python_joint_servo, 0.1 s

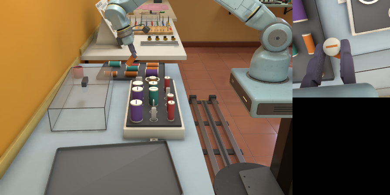R joints 13 51 9 74 -35 91 -30, 613 -85 150, -35 2 -94, -1 100 3, 24. Torso joints 523. Base. Camera 546 1113 514, 1 -90 -43, -100 -1 0
arm.servo_j([0.224, 0.890, 0.153, 1.288, -0.611, 1.593, -0.531])
arm.gripper.move(0.024)
torso.move(0.523)
base.move(0.000, 0.000, 0.000)

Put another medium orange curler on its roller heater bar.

arm.servo_j([0.136, 0.945, 0.123, 1.191, -0.752, 1.987, -0.679])
arm.gripper.move(0.015)
